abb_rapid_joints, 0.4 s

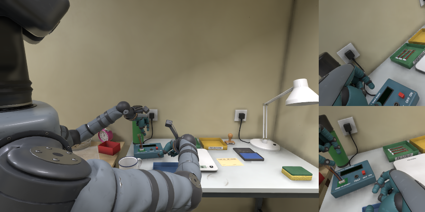R joints 61 8 -57 54 -96 47 -159, 557 114 93, -30 68 -67, 94 35 -6, 14, tips 17 26 107, 17 68 108, 6 43 74, -10 40 66, -21 39 60. L joints 45 36 -26 99 18 -83 51, 586 259 158, 28 -4 -96, -87 -43 -24, 17, tips 15 -24 124, 15 -69 125, 6 -43 74, -10 -40 66, -21 -39 59. Torso joints 641. Camera 54 -381 471, 69 70 -20, 71 -70 0
T_ROB_R: MoveAbsJ [60.8,7.7,-56.9,54.0,-95.8,47.2,-158.8], vmax, fine, tool0;
T_ROB_R: g_MoveTo 14.4;
T_ROB_R: Set_thumb [17.2,26.0,106.6];
T_ROB_R: Set_index [17.5,67.6,107.9];
T_ROB_R: Set_middle [6.2,43.1,73.8];
T_ROB_R: Set_ring [-9.7,40.4,65.9];
T_ROB_R: Set_little [-21.1,38.8,59.9];
T_ROB_L: MoveAbsJ [44.7,35.9,-26.1,98.6,17.8,-83.2,50.9], vmax, fine, tool0;
T_ROB_L: g_MoveTo 16.8;
T_ROB_L: Set_thumb [14.9,-24.3,124.1];
T_ROB_L: Set_index [15.4,-69.1,125.5];
T_ROB_L: Set_middle [6.4,-43.2,74.0];
T_ROB_L: Set_ring [-9.6,-40.4,65.9];
T_ROB_L: Set_little [-21.5,-39.2,59.4];
Set_torso [641.2];

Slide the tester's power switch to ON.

T_ROB_R: g_MoveTo 14.5;
T_ROB_R: Set_thumb [17.1,25.9,106.6];
T_ROB_R: Set_middle [6.2,43.1,73.9];
T_ROB_R: Set_ring [-9.8,40.3,65.4];
T_ROB_R: Set_little [-20.9,38.7,59.9];
T_ROB_L: MoveAbsJ [47.1,36.5,-31.4,93.3,21.6,-75.8,36.5], vmax, fine, tool0;
T_ROB_L: g_MoveTo 17.1;
T_ROB_L: Set_thumb [15.0,-24.2,124.1];
T_ROB_L: Set_index [15.3,-68.9,125.4];
T_ROB_L: Set_middle [6.4,-43.3,74.3];
T_ROB_L: Set_ring [-9.6,-40.5,66.0];
T_ROB_L: Set_little [-20.9,-39.5,58.6];
